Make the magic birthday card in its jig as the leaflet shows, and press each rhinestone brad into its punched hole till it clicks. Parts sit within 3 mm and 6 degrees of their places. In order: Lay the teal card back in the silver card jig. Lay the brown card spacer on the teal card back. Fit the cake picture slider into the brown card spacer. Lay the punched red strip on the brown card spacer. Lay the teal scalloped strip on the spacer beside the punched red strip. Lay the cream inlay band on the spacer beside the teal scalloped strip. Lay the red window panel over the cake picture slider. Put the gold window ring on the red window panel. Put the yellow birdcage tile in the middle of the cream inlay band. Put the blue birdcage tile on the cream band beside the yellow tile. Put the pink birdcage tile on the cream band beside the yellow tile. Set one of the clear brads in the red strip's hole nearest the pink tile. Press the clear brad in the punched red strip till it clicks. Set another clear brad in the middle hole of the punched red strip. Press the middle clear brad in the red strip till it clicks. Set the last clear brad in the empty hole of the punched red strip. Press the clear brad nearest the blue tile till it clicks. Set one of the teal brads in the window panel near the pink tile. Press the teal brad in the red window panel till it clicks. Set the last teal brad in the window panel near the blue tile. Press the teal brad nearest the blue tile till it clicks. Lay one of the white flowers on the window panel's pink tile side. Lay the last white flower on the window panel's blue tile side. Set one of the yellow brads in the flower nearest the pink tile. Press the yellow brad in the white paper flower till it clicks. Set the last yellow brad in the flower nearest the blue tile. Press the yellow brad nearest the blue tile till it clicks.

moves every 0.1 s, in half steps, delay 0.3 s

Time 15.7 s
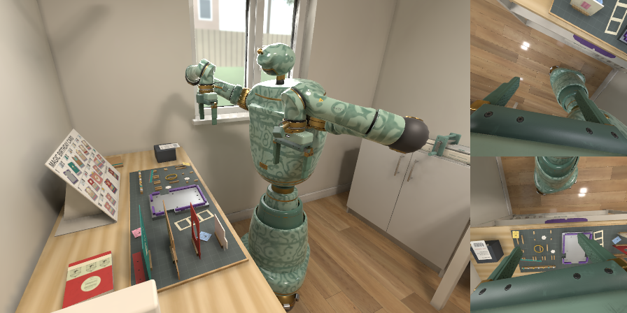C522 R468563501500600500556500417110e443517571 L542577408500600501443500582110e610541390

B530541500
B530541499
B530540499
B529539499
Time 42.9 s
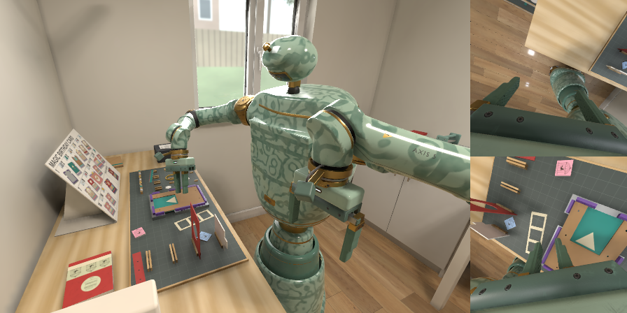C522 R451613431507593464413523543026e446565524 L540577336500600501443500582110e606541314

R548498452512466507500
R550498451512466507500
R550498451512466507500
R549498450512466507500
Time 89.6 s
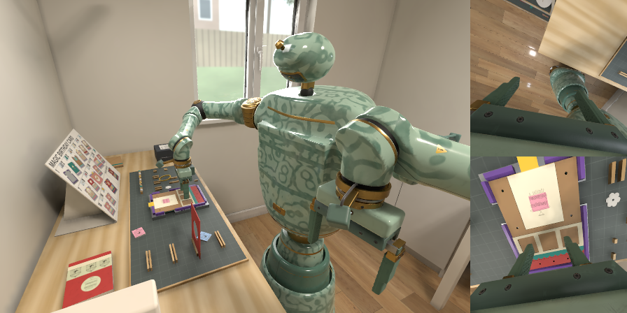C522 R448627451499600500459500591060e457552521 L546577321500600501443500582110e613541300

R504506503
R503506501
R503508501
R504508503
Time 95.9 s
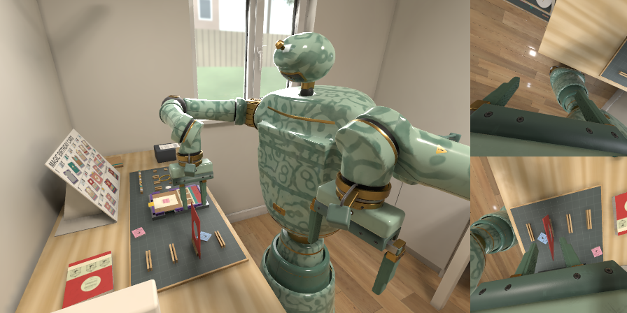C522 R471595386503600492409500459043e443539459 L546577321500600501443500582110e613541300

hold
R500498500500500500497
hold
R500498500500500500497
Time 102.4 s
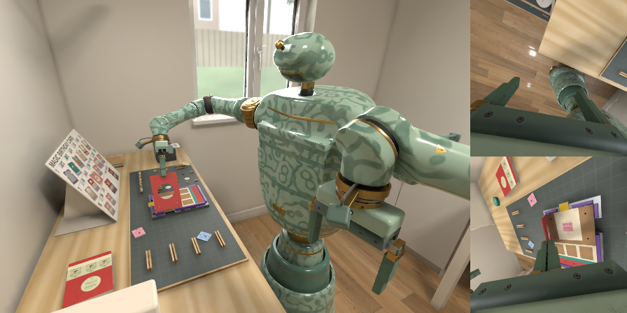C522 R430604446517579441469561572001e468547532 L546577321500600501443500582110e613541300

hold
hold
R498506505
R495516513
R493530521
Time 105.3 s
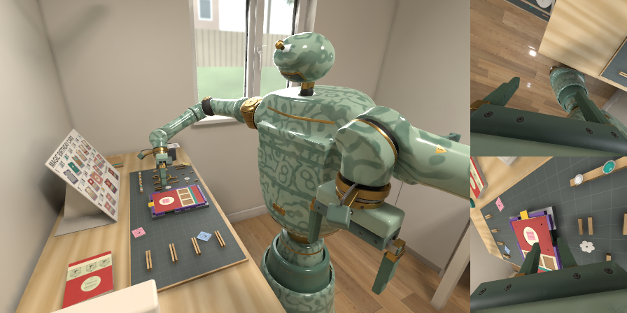C522 R423623463517583448465555576034e468550532 L546577321500600501443500582110e613541300

R478500575531486505500
R478500573531486505509
R478500573531486505500
R478502573529486506510
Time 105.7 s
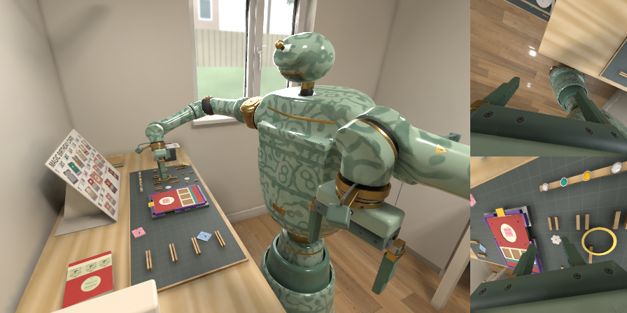C522 R418623479518593468455536582051e468549532 L546577321500600501443500582110e613541300

R481512562527488505500
R486518549524490504500
R491516527516494501500
R498506510
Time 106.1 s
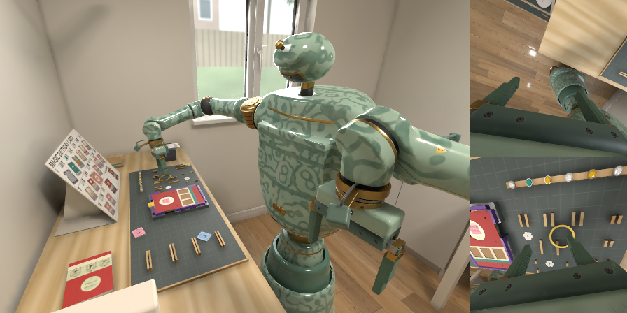C522 R413623494516598490446517583070e467549531 L546577321500600501443500582110e613541300

hold
hold
R502514499500498500500
R504528498501496502500
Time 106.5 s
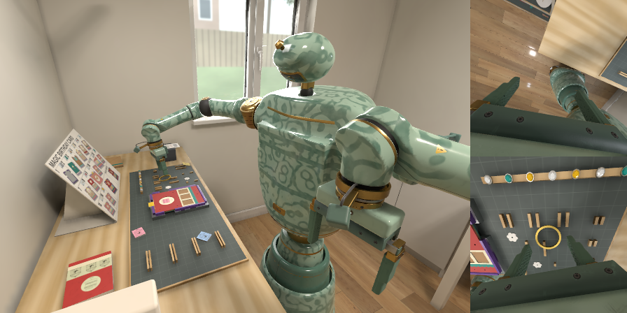C522 R411626498515599499443509582070e465550530 L546577321500600501443500582110e613541300

R506532499
R506528499
R504522500500500500500
R502512499
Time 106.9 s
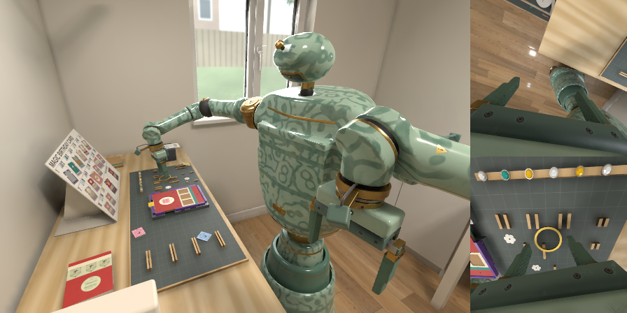C522 R412629498514599500442508581070e465551530 L546577321500600501443500582110e613541300

hold
hold
R501500502500500500497
hold
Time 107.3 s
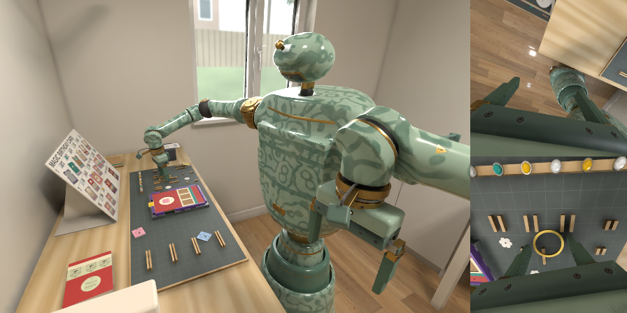C522 R413633498515599500442508581070e465552529 L546577321500600501443500582110e613541300

R500500500500500500497
hold
R502498499500500500497
hold
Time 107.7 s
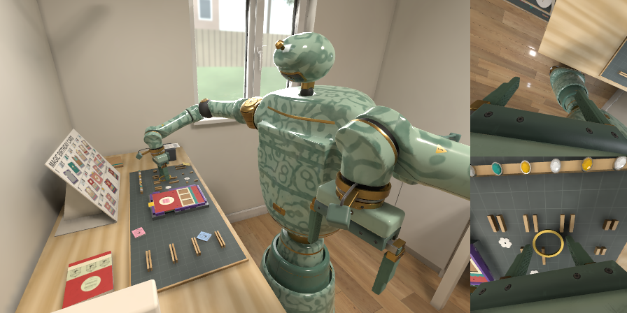C522 R413633498515599500442508581064e465552529 L546577321500600501443500582110e613541300

R501498502500500500497
hold
R500500500500500500497
hold
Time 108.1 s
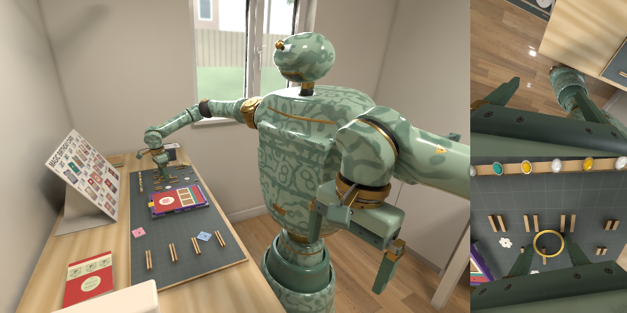C522 R413633498515599500442508581058e465552529 L546577321500600501443500582110e613541300

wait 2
R502484499
R504468494
R509452473
R516448450502500499500
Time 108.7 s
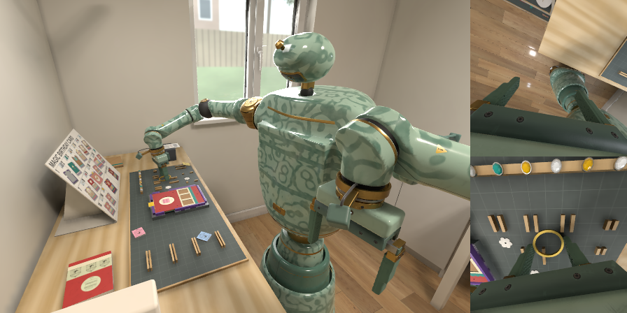C522 R413633498515599500442508581058e465552529 L546577321500600501443500582110e613541300

R523466429504500500500
R529488413504500500500
R533500407504500500500
R532500405504498500500
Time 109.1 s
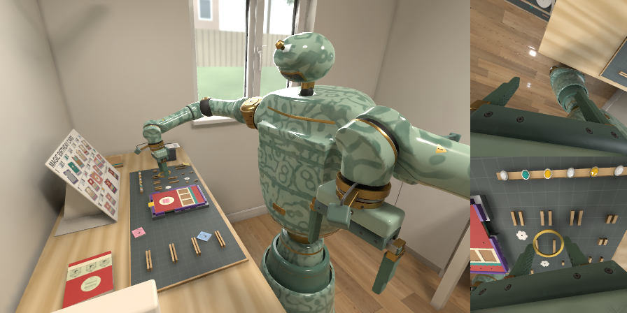C522 R415624491514599501442507581058e465550530 L546577321500600501443500582110e613541300

R532500405504498500500
R532500405504500500500
R532498405504500498500
R533500407504500498500
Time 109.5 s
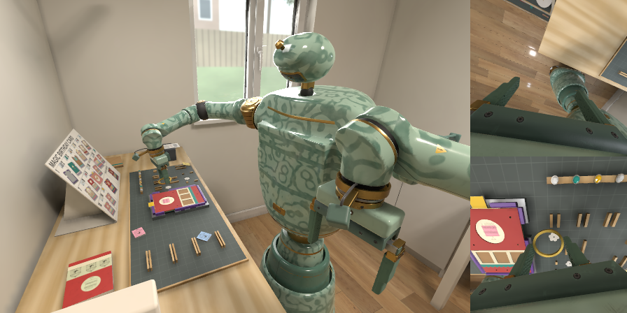C522 R423623469514599505441504581058e459554522 L546577321500600501443500582110e613541300

R530508415504500500500
R526512425504500500500e471514441
R516510455
R506504484
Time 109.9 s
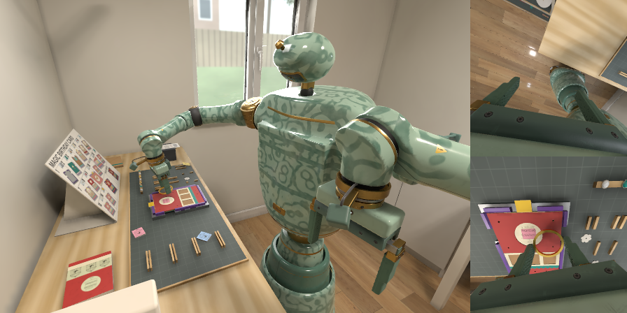C522 R428624452514599508441502581058e453558513 L546577321500600501443500582110e613541300

hold
hold
R501506502
R501512502
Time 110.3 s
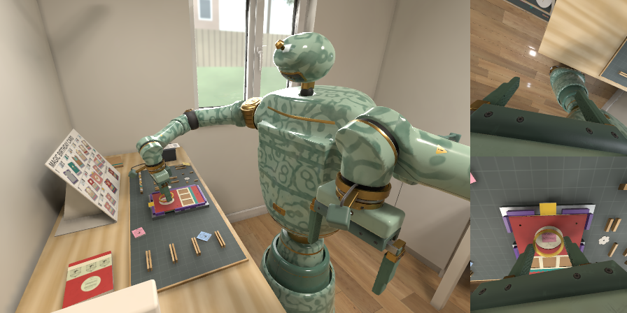C522 R431625444514598510441500581058e449560505 L546577321500600501443500582110e613541300

R499514503
R498512501499500503500
hold
R499502498496500506500
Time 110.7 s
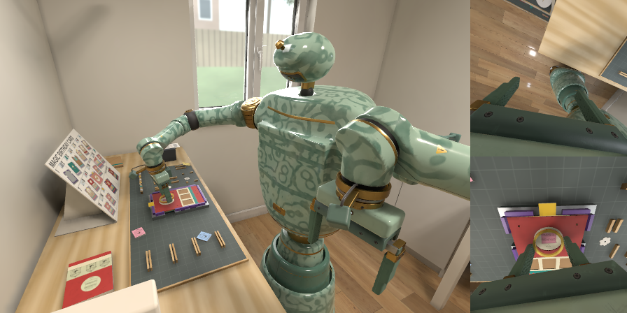C522 R431627444514598510441500581058e450561505 L546577321500600501443500582110e613541300

R497504499491500513500
R500506500487500520500
R501504502488500517500
R501502502490500511500
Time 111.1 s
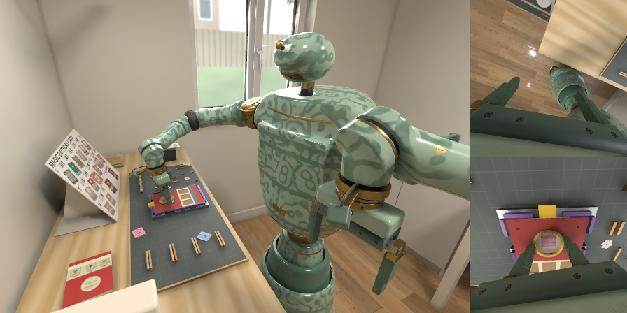C522 R431629444511599508441500581058e450561506 L546577321500600501443500582110e613541300

R501502502495500507500
hold
hold
hold
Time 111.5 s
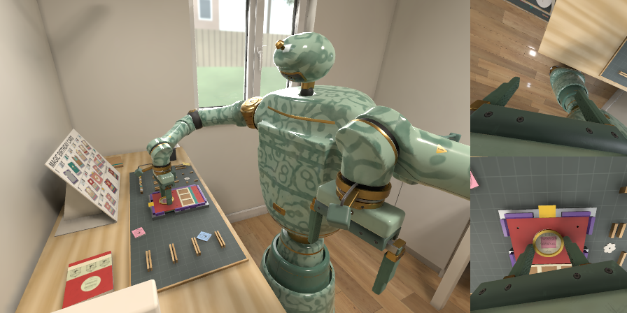C522 R431630444500600500441500581058e453561511 L546577321500600501443500582110e613541300

hold
hold
hold
R500500500500500500508
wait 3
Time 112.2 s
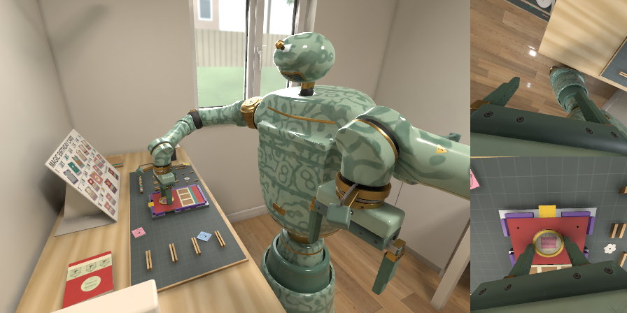C522 R431630444499600500441500581058e453561512 L546577321500600501443500582110e613541300

hold
R502494499
R502490499
R501488502
R501490502
R500492500
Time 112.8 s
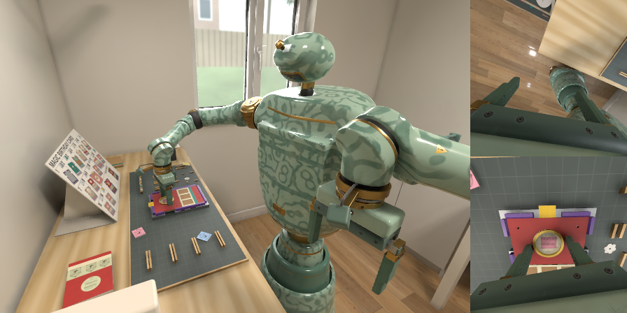C522 R431629444499600500441500581066e453561512 L546577321500600501443500582110e613541300

hold
hold
hold
R501482524499502503500
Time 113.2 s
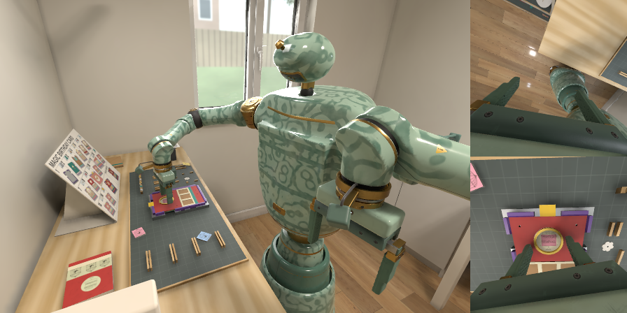C522 R431627444499600500441500581066e453560512 L546577321500600501443500582110e613541300

R502466550498506505497
R503472581496508506500
R504490600496508506500
R502498610495508509500
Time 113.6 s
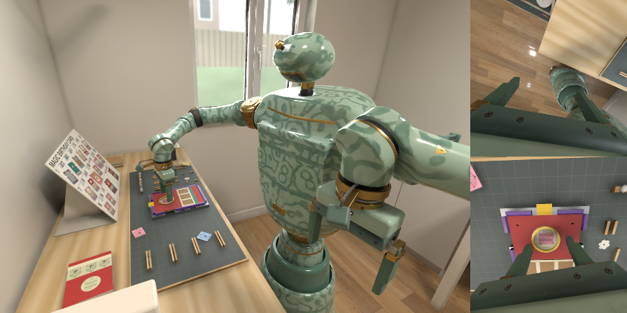C522 R431625447498600499442499582066e454560514 L546578321500600501443499582110e613541300

R502498610495508509497
R505498611496508506500
R505500611496510506497
R502500610495510509500
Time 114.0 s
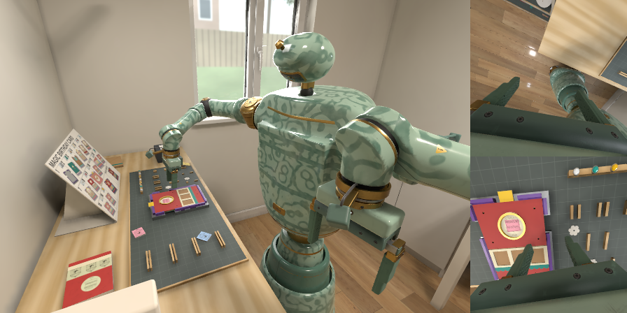C522 R431623467492600496447499585060e466551530 L546577321500600501443499582110e613541300

R502498610495508509497e576452537
R503498612497508508500e572460530
R503500612497510508497e567466523
R502500610496510506500e562472519
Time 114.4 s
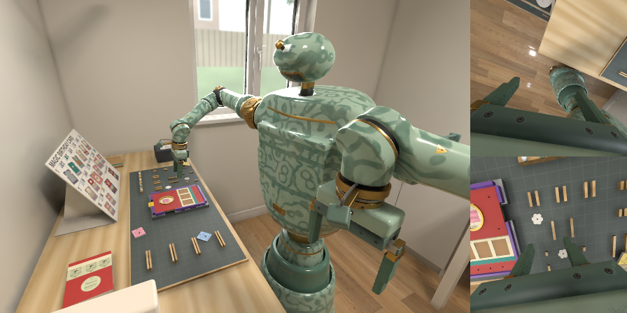C522 R431623490486599494453499588054e481538541 L546577321500600501443499582110e613541300

R502498610495508507500
R502498610495508509500
R504500609495510509497
R503510598497508508500
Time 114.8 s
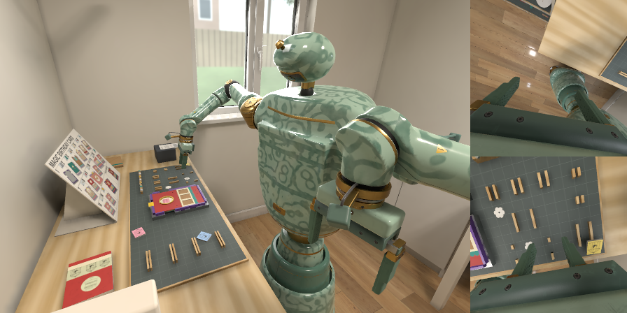C522 R432623514481598492459500591051e495531547 L546577321500600501443499582110e613541300

R502518581498506505497
R501514548500504504500
R500506518
R501500502
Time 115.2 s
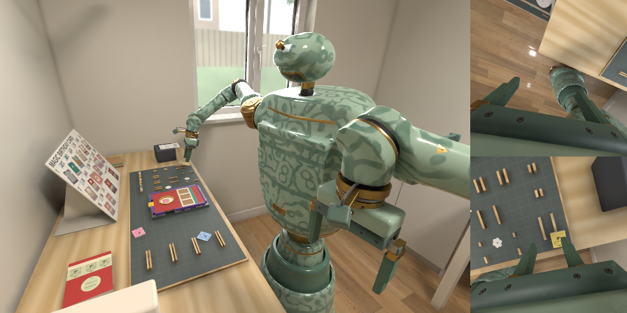C522 R432624535475596490464500593045e505529549 L546577321500600501443499582110e613541300

hold
R500502500
R499514498498500501500
R496526497499498503500
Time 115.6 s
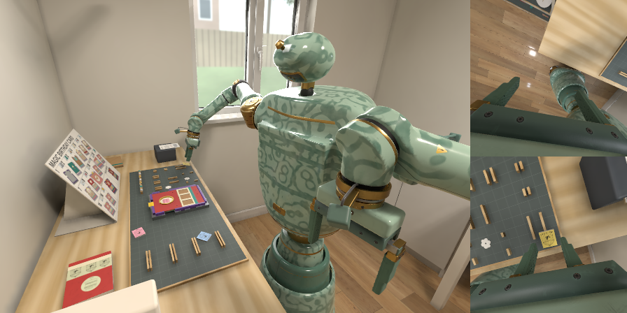C522 R432626539473596490465500594045e506530549 L546577321500600501443500582110e613541300

R494530496499498503500
R494528496e489518501
R495520498
R497512499
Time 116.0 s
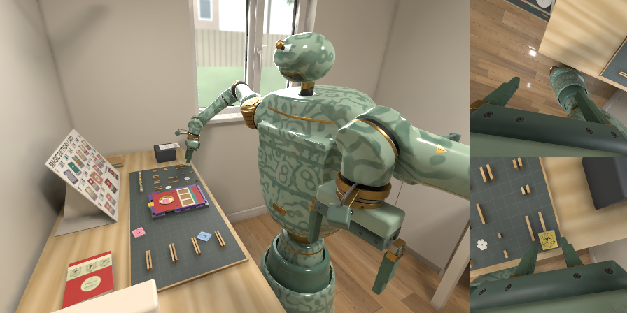C522 R432630539472596490464500593045e505532549 L546577321500600501443500582110e613541300

hold
hold
hold
R500500500500500500497
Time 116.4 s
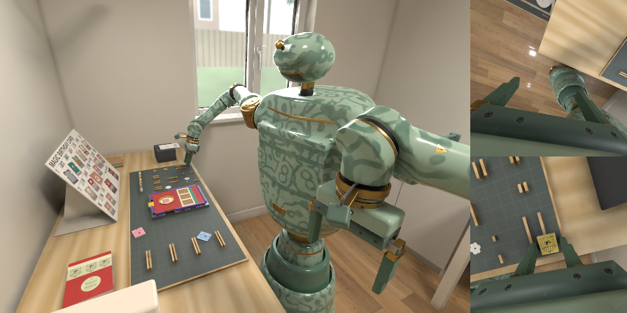C522 R431633538472595489464500593045e502535549 L546577321500600501443500582110e613541300

hold
R500500500500500500497
hold
R500498500500500500497
hold
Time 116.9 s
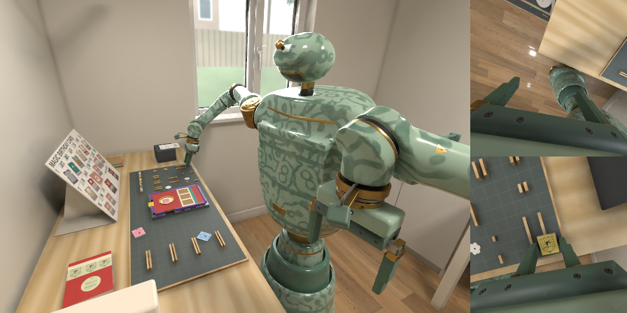C522 R431634538472595489464500593042e502535549 L546577321500600501443500582110e613541300

R500500500500500500497
hold
R500500500500500500497
hold
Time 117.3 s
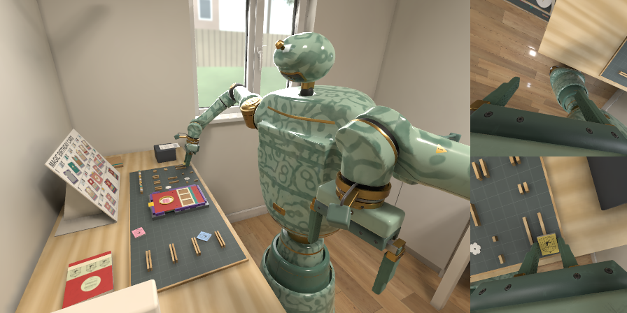C522 R431633538472595489464500593036e502535549 L546577321500600501443500582110e613541300

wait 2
R501482497
R504462489500498500500
R508450467504490500500
R512454441506482499500
R514470420510474497500e496480495
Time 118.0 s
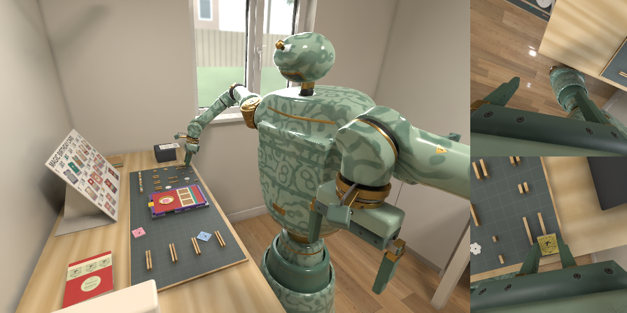C522 R431632538472595489464500593033e502534549 L546577321500600501443500582110e613541300

R517490407512468497500e481488493
R517498403512464497500e472496493
R519500402512464497500
R520500404512464497500
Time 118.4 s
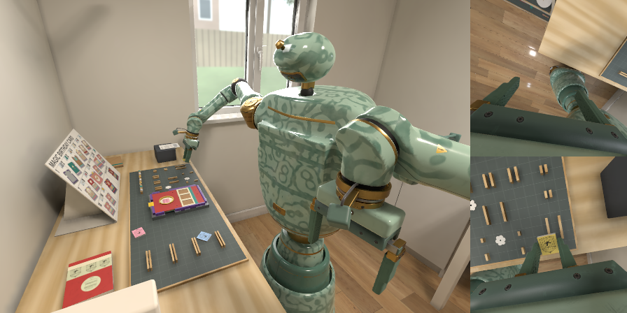C522 R433623527474596490454496589033e504528549 L546577321500600501443500582110e613541300

R520500404512464497500
R517500403510464497500
R519500402510464497500
R519500402509464496500
